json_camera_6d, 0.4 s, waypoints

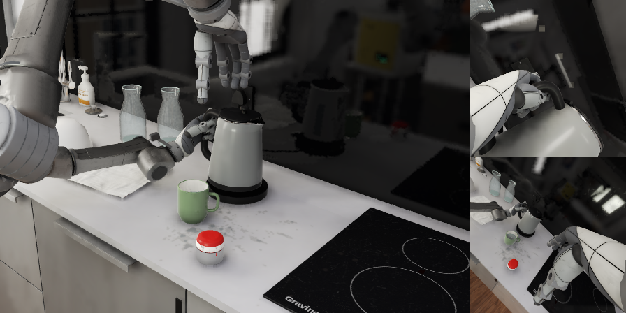R -34 -120 874, -5 92 38, 42 -33 85, 104, tips 9 -10 133, 25 112 135, 7 113 135, -11 113 131. L -34 -97 1442, 93 -21 -31, -13 60 -79, 0, tips 24 -78 123, 25 -76 96, 6 -46 70, -12 -41 61. Camera 661, 5 -92 -39
{"right": {"position": [-0.034, -0.120, 0.874], "rotation": [-0.906, -0.204, 0.371, 0.421, -0.327, 0.846], "gripper": 0.104, "thumb": [0.009, -0.010, 0.133], "index": [0.025, 0.112, 0.135], "middle": [0.007, 0.113, 0.135], "ring": [-0.011, 0.113, 0.131]}, "left": {"position": [-0.034, -0.097, 1.442], "rotation": [-0.354, -0.774, -0.525, -0.127, 0.596, -0.793], "gripper": 0.000, "thumb": [0.024, -0.078, 0.123], "index": [0.025, -0.076, 0.096], "middle": [0.006, -0.046, 0.070], "ring": [-0.012, -0.041, 0.061]}}

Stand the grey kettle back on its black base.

{"right": {"position": [-0.034, -0.120, 0.874], "rotation": [-0.906, -0.204, 0.372, 0.421, -0.329, 0.845], "gripper": 0.104, "thumb": [0.009, -0.010, 0.133], "index": [0.025, 0.112, 0.135], "middle": [0.007, 0.113, 0.135], "ring": [-0.011, 0.113, 0.131]}, "left": {"position": [-0.037, -0.089, 1.443], "rotation": [-0.359, -0.762, -0.539, -0.058, 0.595, -0.802], "gripper": 0.000, "thumb": [0.028, -0.095, 0.110], "index": [0.025, -0.074, 0.094], "middle": [0.006, -0.046, 0.068], "ring": [-0.013, -0.043, 0.059]}}
